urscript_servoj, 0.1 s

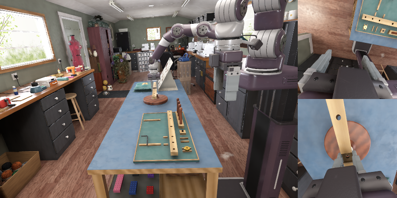R joints 24 62 13 64 2 41 -116, 524 -385 107, 0 3 -100, 100 1 0, 30. L joints 42 9 7 126 0 37 -42, 280 386 314, 0 0 -100, 0 -100 0, 94. Torso joints 870. Base. Camera 473 894 484, 8 -94 -34, -100 -6 -7
servoj([0.4131, 1.0779, 0.2344, 1.1231, 0.0415, 0.7137, -2.0235]) # right
rq_move(174) # right
servoj([0.7344, 0.1562, 0.1293, 2.2041, 0.0010, 0.6528, -0.7352]) # left
rq_move(0) # left
set_torso([0.870])
set_base([0.000, 0.000, 0.0000])

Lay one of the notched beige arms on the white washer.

servoj([0.4137, 1.0843, 0.2357, 1.1199, 0.0419, 0.7092, -2.0244]) # right
rq_move(203) # right
set_base([0.000, 0.000, 0.0001])
